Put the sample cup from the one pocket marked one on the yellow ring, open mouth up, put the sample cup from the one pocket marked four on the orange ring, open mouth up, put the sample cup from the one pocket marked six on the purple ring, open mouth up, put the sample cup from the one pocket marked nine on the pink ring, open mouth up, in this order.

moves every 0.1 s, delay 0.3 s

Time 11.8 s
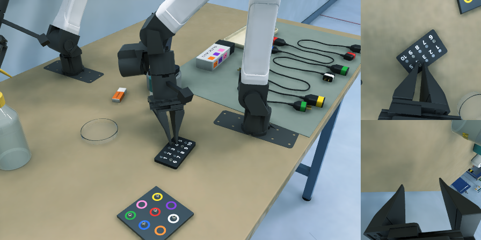C536 R384603436469577444537455418075 L492625400505593463401501489005

L500498502501500500500
L499493501501500501500
L497487494501499501500
L496483484500497501500
L496484470500494500500
L496488458500492500500
L496491451500491500500
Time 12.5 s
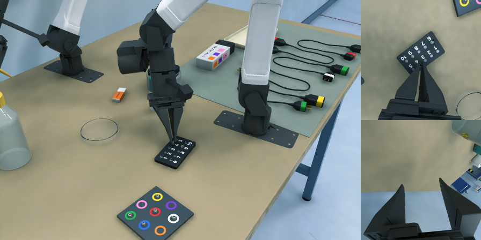C536 R384603436469577444537455418075 L492623399505593463401501488006

L496494448499491500500
L496496447499491500500
L496498447500491499500
L496500446500490499500
L496502448500490500500
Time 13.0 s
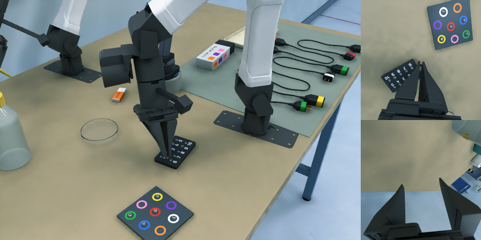C536 R384603436469577444537455418075 L489618377510593464404500474006

L497504451500491500500
L498505455500492500500
L498507462500493500500
L499508471500494500500
L499509480
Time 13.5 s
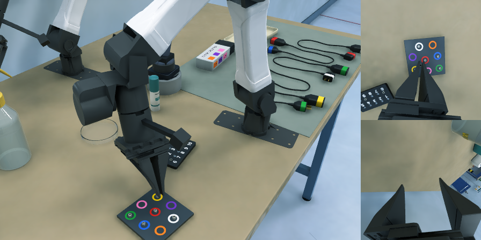C536 R384603436469577444537455418075 L487618352517592466409501459006

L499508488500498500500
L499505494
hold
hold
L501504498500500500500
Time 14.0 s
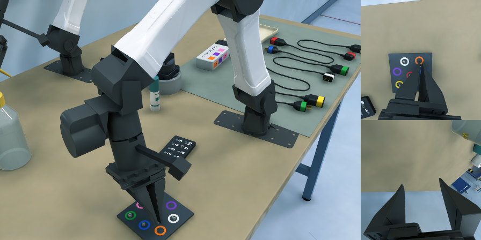C536 R384603436469577444537455418075 L487622341520592467412502452006

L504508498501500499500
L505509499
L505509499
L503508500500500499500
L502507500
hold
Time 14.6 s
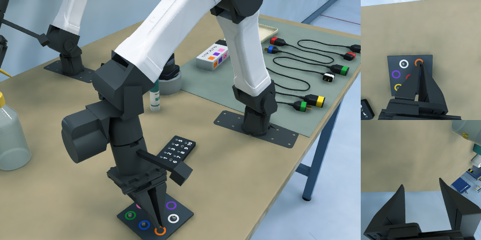C536 R384603436469577444537455418075 L488623340520592467412502452006

hold
hold
L501502500500500499510
hold
hold
L501502499
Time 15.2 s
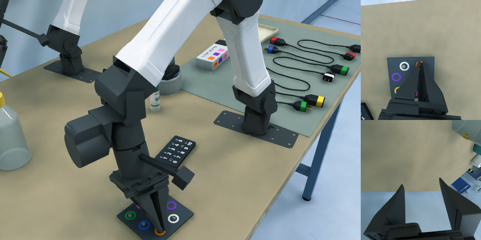C536 R384603436469577444537455418075 L489625340520592467412503452006

hold
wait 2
L500495499500500500500
L500488500499501500500
L500483508499503500500
L501481519500505501500
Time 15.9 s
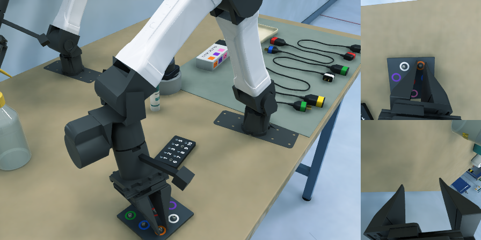C536 R384603436469577444537455418075 L489625340521592467412503452016

L502484536501508501500
L503488549501511501500
L504494557501513500500
L504499558501513500500
L504503557501513500500
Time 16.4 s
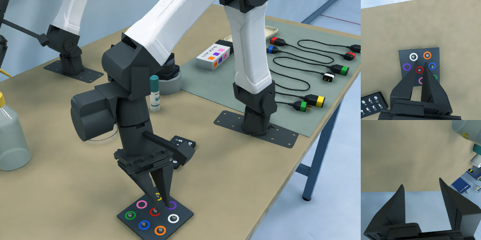C536 R384603436469577444537455418075 L489618350517592466408502460016

L504505553501513501500
L503508544500511501500
L502510534500508501500
L501511523500505500500
L502511514500503500500
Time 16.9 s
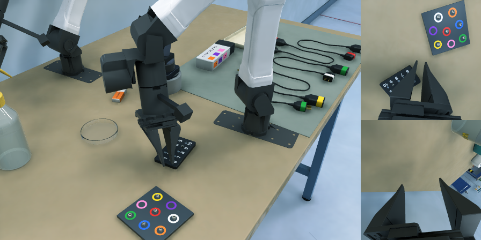C536 R384603436469577444537455418075 L490619377508593464402501482016

hold
L501503502
L500501501500500500500
hold
hold
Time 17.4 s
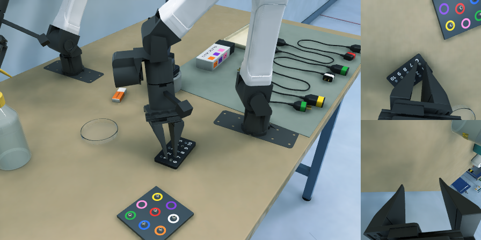C536 R384603436469577444537455418075 L491623386505593464401501488016

L500503500
L500506499499500500500
L501506500
L501505499
L501504500
L500503500
L501502499
hold
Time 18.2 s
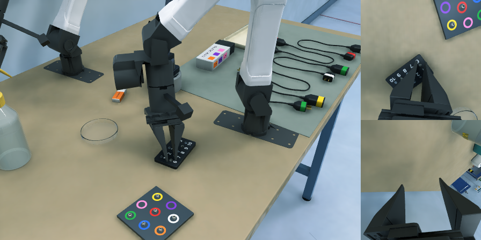C536 R384603436469577444537455418075 L491625386505593463401501488016

hold
L501502500499500499497
L501502500499500500496
L500502499500500500500
L501502500500500500497
hold
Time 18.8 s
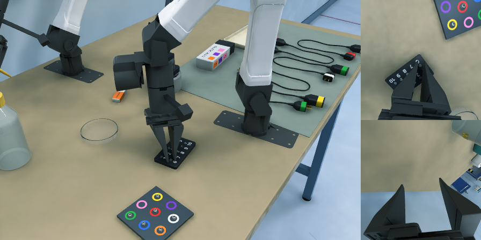C536 R384603436469577444537455418075 L491625386505593463401501488012

L500502500500500500497
hold
hold
L499497500
L499492499
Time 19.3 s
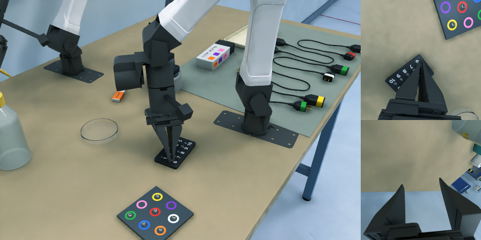C536 R384603436469577444537455418075 L491625386505592462401501489005

L498484493500498501509
L498480484500494501500
L500482468500489500500
L503488456500485499500
L504496451500482498500
L504502452500482499500
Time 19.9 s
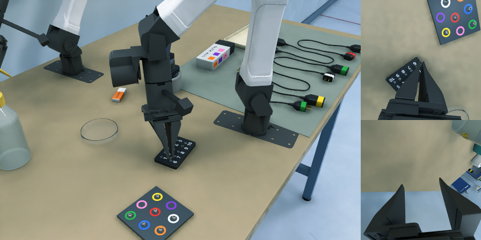C536 R384603436469577444537455418075 L491620381508592463401501483005

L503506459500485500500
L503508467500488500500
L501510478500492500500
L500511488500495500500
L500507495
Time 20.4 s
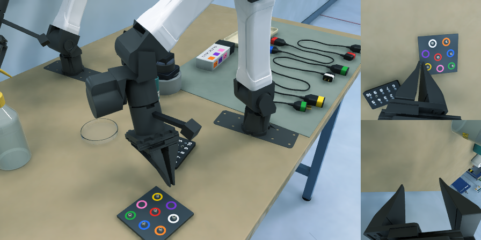C536 R384603436469577444537455418075 L492619359518592466410502457006

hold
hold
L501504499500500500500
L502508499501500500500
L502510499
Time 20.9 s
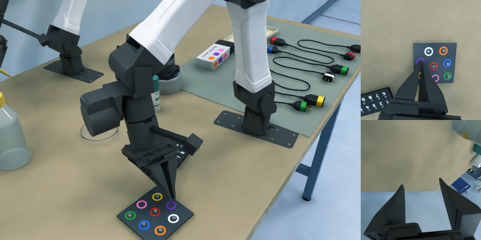C536 R384603436469577444537455418075 L493622355520592467412502452006

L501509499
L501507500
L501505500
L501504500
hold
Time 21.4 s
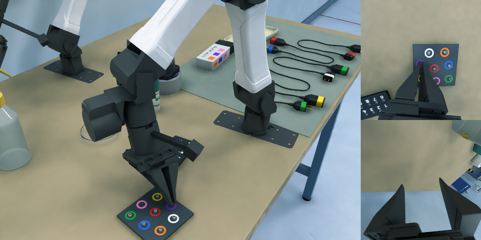C536 R384603436469577444537455418075 L493625355520592468412502452006

hold
L501503500501500500511
hold
hold
hold
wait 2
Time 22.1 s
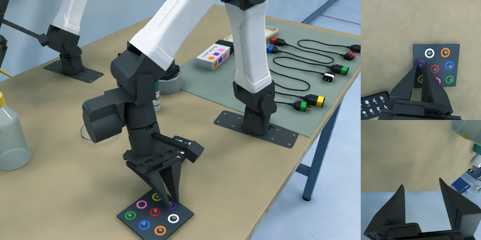C536 R384603436469577444537455418075 L493625355520593468412502452017

L500496499
L500489500500501501500
L500484508500502501500
L502483518500504501500
L504485534500508501500
L506489546501512500500
L508494553501514500500
L509498553500514500500
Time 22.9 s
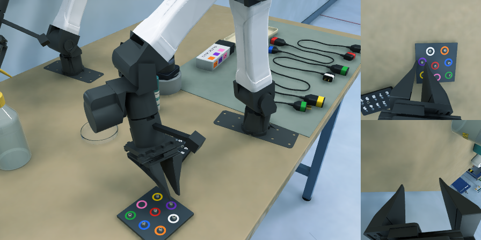C536 R384603436469577444537455418075 L493620358519593467411502455017

L509502552500513500500
L508505548500512500500
L506508539500510500500
L505509530500508501500
L504510520500505500500
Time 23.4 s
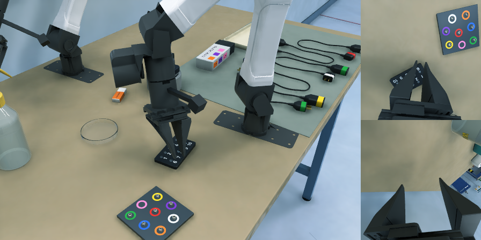C536 R384603436469577444537455418075 L496618382510593464403501476017

L503511511500503499500
L502508505
hold
hold
L500501501
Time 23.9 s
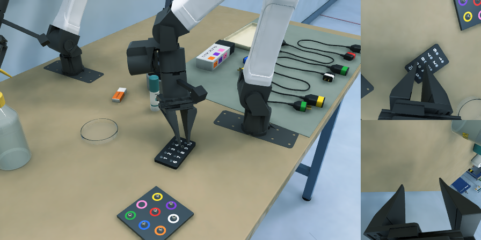C536 R384603436469577444537455418075 L498622396505593463401501488017

hold
L498504502
L498507504
L499508504501500500500
L499507502
L499505501
L500504502
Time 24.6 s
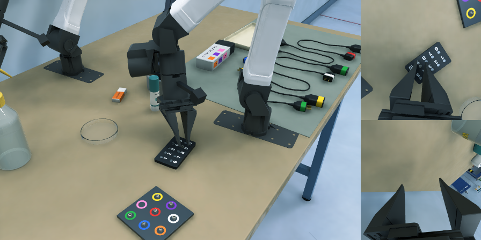C536 R384603436469577444537455418075 L497624397505593463401501488017

L501503501
hold
hold
L501502501500500500497
hold
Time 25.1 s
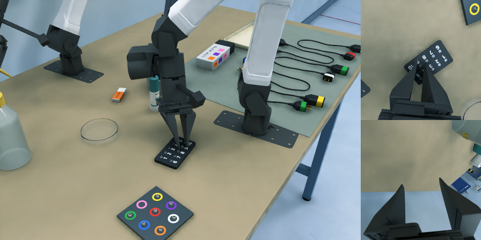C536 R384603436469577444537455418075 L497625397505593463401501488017

L501502501501500500497
hold
L500502502501500500497
hold
hold
hold
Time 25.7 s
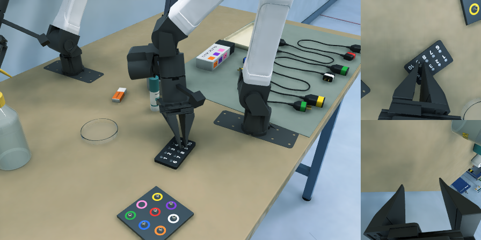C536 R384603436469577444537455418075 L497625397505593463401501488010

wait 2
L499498502
L498493500
L496487492501498500500
L492483483500496500500
L486484468500491500500
L481488456500488499500
L479493449500487499500
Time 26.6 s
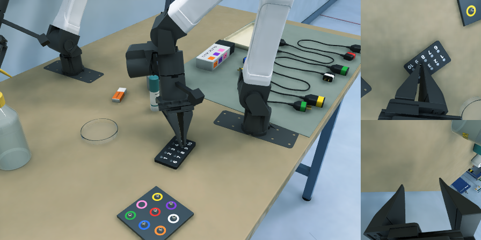C536 R384603436469577444537455418075 L497623396506593463401502488006

L479497448500487499500
L481501449500487498500
L481504451500487498500
L484506458499488499500
L487508467499490499500
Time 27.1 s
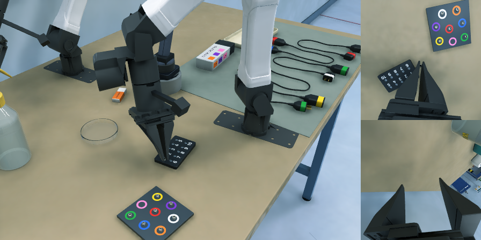C536 R384603436469577444537455418075 L487618375513593465405502469006

L492510477499493500500
L494510485
L498506493500498500500
hold
L499500498
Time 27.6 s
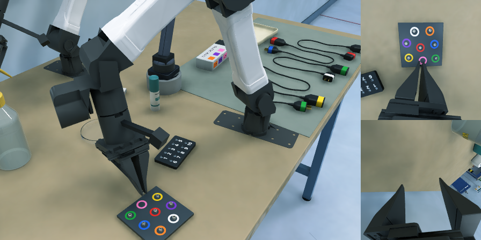C536 R384603436469577444537455418075 L479621357519593467412502453006

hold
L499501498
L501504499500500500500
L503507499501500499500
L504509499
